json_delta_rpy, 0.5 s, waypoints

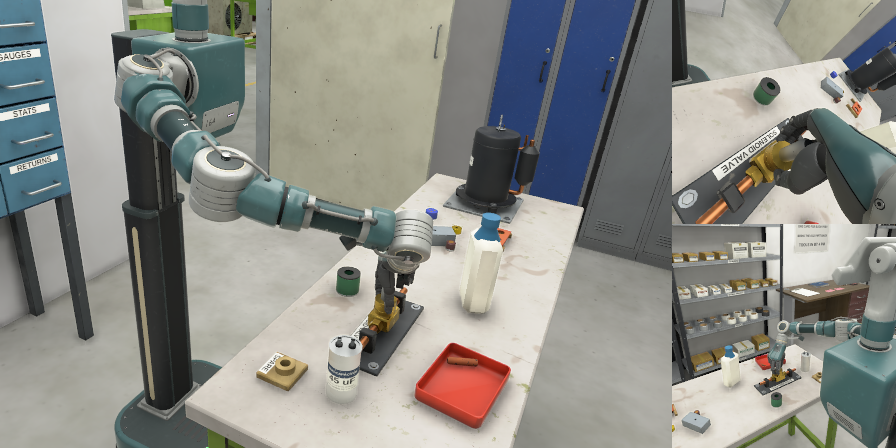R 590 -119 918, -2 -1 -100, -40 92 -1, 35, tips 8 21 123, 24 70 124, 7 74 125, -10 40 61, -21 40 56. Base. Camera 854 -996 1525, -36 82 -44, 90 43 7

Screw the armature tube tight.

{"arm": {"position": {"x": 1.6, "y": 1.3, "z": 1.5}, "rotation": {"roll": 0.8, "pitch": -0.4, "yaw": -27.7}, "grip": 0.20, "thumb": {"thumb_x": 15.4, "thumb_y": 18.6, "thumb_z": -3.4}, "index": {"index_x": -1.6, "index_y": -6.3, "index_z": -1.5}, "middle": {"middle_x": -1.9, "middle_y": -12.1, "middle_z": -3.0}, "ring": {"ring_x": 0.0, "ring_y": 0.5, "ring_z": -3.4}, "little": {"little_x": -0.4, "little_y": 1.2, "little_z": -3.1}}}
